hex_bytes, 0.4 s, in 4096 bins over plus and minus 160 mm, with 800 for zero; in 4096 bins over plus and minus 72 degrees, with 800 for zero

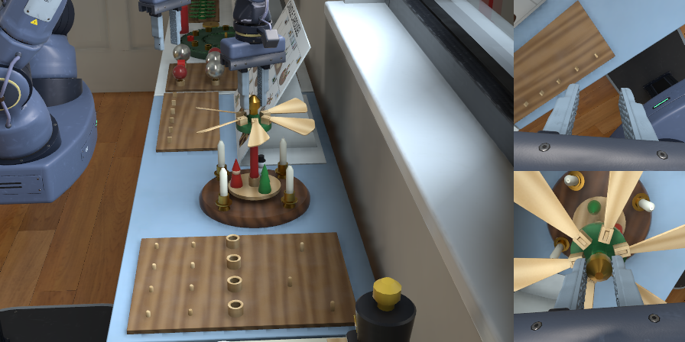R -11 530 1369, 0 100 0, -90 0 -44, 25. L -195 491 1620, 0 100 0, -60 0 -80, 40. Base. Camera 743, 0 44 90, 100 1 0

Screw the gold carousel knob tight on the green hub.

8007F48028017F9D55D68800800800800800800A2D800800800
